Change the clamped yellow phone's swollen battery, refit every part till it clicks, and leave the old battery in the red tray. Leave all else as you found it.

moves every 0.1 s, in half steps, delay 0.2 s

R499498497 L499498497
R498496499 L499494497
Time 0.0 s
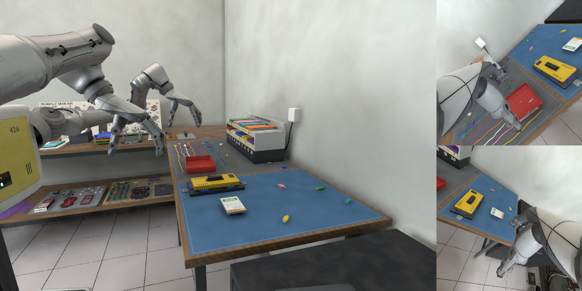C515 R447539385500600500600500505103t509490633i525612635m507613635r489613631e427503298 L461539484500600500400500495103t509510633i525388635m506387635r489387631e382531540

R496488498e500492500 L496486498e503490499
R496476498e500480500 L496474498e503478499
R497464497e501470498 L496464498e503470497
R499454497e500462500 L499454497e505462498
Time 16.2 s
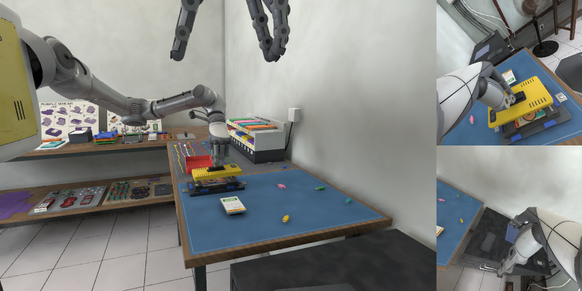C515 R503489327500600499600500505103t509490633i525612635m507613635r489613631e482453240 L497566433494600495471503596000t517457632i518443634m507451568r489453560e411526482

L532496398499498502500t504468483
L532496398t504468483
L532498398t504468483
L530498398500498500500t504468483
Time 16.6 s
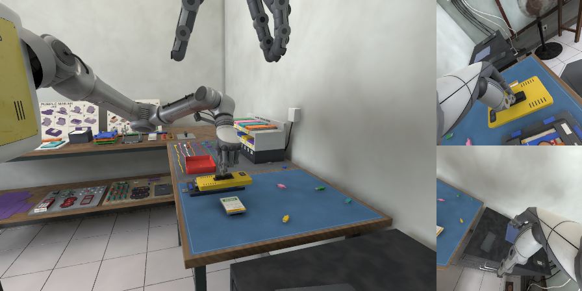C515 R503490327500600499600500505103t509490633i525612635m507613635r489613631e482453240 L503566413492600495469503595000t517457632i518443634m507451568r489453560e423531475

L530496398t504468483e566526436
L531500400500498500500t504468483e564524434
L529516406t504468483e556526434
L523532419500498500500t504468483e541526439
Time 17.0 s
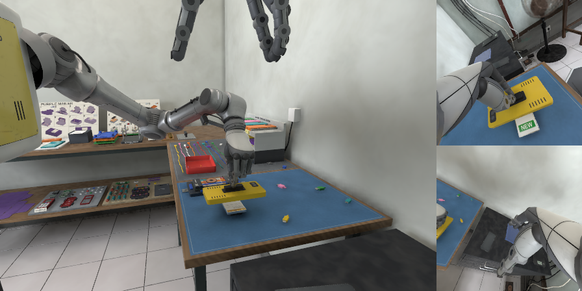C515 R503489327500600499600500505103t509490633i525612635m507613635r489613631e482453240 L510566392491599495468502595000t517457632i518443634m507451568r489453560e437536464

L513552449t504468483e517528455
L503562482t504468483e496528474
L496558500t504468483
L497540503t504468483
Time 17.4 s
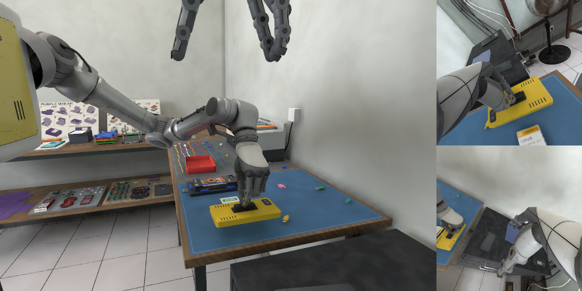C515 R503489327500600500600500505103t509490633i525612635m507613635r489613631e482453240 L516572376490599495467501595000t517457632i518443634m507451568r489453560e445541452

L497520501t504468483
Lt504468483
L498498499500500500500t504468483
Lt504468483
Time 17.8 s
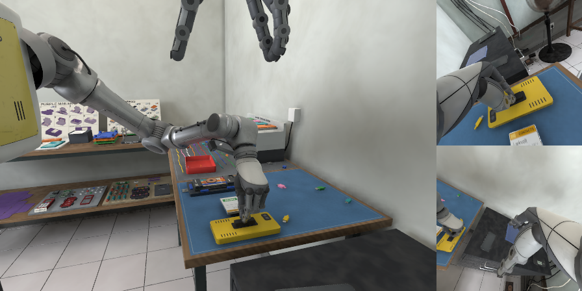C515 R503489327500600500600500505103t509490633i525612635m507613635r489613631e482453240 L515582376490599495467502594000t517457632i518443634m507451568r489453560e443545450

Lt504469484
Lt502478490i504523487m500500502r500501502
Lt499496498i500503497m500501504r500501505
Lt498510502i498488501m500502510r501504508
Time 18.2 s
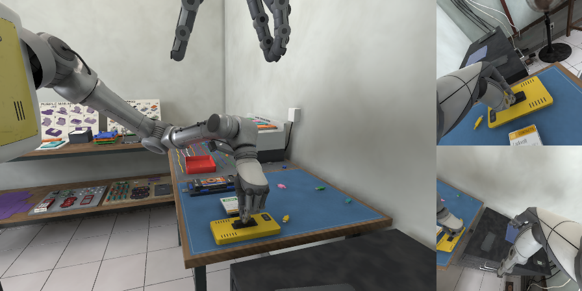C515 R503490327500600500600500505103t509490633i525612635m507613635r489613631e482453240 L515582376490599495467502594000t517457632i518443634m507451568r489453560e443545451

Lt498513502i498485502m500501506r501502508
Lt498514502i498485502r500502506
Lt499506501i499494501m500500502
Lt500501500
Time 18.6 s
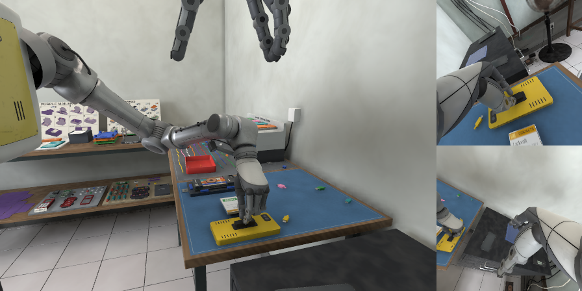C515 R503490327500600500600500505103t509490633i525612635m507613635r489613631e482453240 L515582376490599495467502594004t516464634i517435635m507453576r489457568e443545450

Li500501500m500500502
Lm500500502
Lm500500502
L498496499
L498494499
L498490499
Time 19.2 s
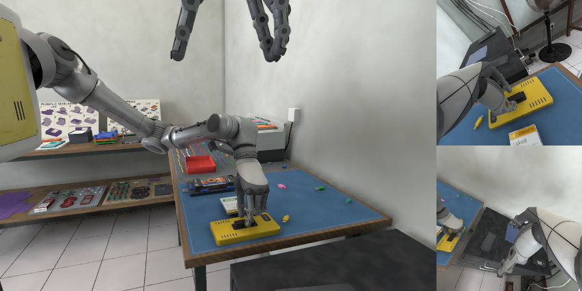C515 R503490327500600500600500505103t509490633i525612635m507613635r489613631e482453240 L515582376490599495467502594012t515470634i517429635m507453579r489457571e443545451

L498486499
L498482499
L498482499
hold
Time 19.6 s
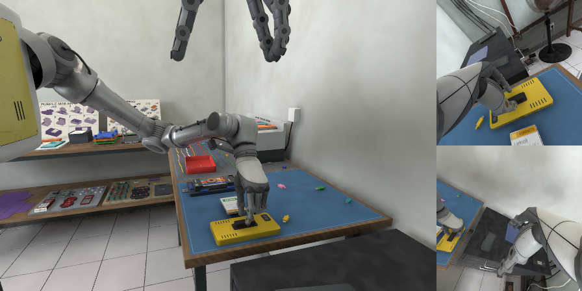C515 R503490327500600500600500505103t509490633i525612635m507613635r489613631e482453240 L515580376490599495467502594012t515470634i517429635m507453580r489457571e443545451

hold
hold
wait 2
L497498501
hold
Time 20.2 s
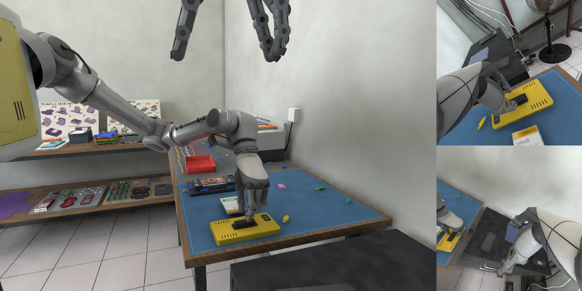C515 R503490327500600500600500505103t509490633i525612635m507613635r489613631e482453240 L515578376490599495467502594012t515470634i517429635m507453580r489457571e443544451

hold
hold
L496490516t500504500i500496500
L494480534t499507500i500493500
L492480560t498510500i499490500
